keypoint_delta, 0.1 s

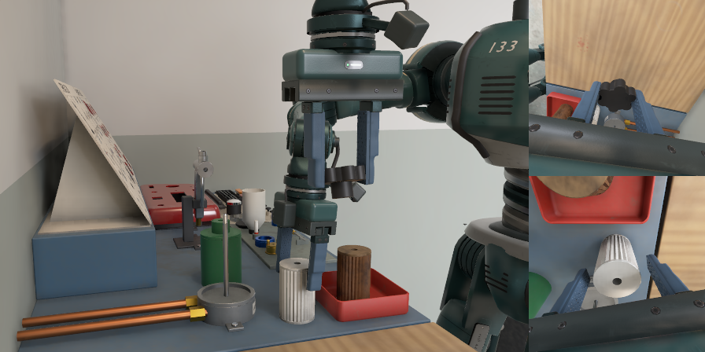R 51 264 747, -9 100 -5, 48 0 -88, 80. L 78 72 502, 1 100 0, -95 1 -31, 44. Base. Camera 1216, 0 15 99, 100 0 0

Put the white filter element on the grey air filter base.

R500500500516500470483500530 L500500500510499503489499496 B500500500
